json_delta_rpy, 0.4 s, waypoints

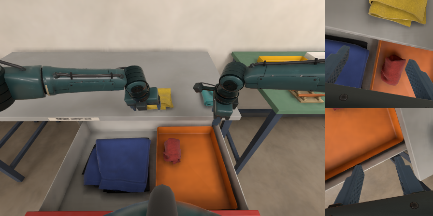R 520 -199 286, 25 -5 -97, 95 -16 25, 48. L 575 63 281, 43 -7 -90, -1 -100 7, 88. Base. Head 0 43. Camera 112 0 707, 73 0 -68, 0 -100 0

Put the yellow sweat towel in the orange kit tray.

{"right": {"position": {"x": -0.1, "y": -0.1, "z": 0.3}}, "left": {"position": {"x": 5.9, "y": 5.0, "z": 5.0}, "rotation": {"roll": 0.0, "pitch": -0.5, "yaw": 0.0}}, "base": {"forward": 0.0, "left": 0.1, "turn_left": 0.0}}
